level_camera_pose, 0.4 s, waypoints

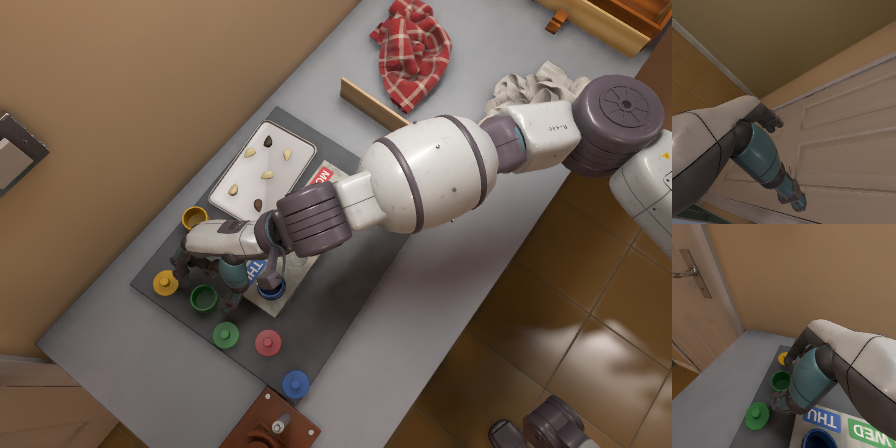R -176 802 146, -29 82 -49, -86 1 51, 36, tips 22 19 153, 21 97 154, 9 55 93. L -265 430 -286, -85 18 49, 38 -43 82, 119, tips 21 13 152, 30 -130 154, 6 -130 154. Base. Camera 870, 4 95 31, 100 -4 0
R456700287471582451414501551036t500500500i500500500m500500500 L434608179415518549538457582119t500500500i500500500m500500500 B500500500

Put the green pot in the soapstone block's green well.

R455707285471582451414500551026t500505500i501493500
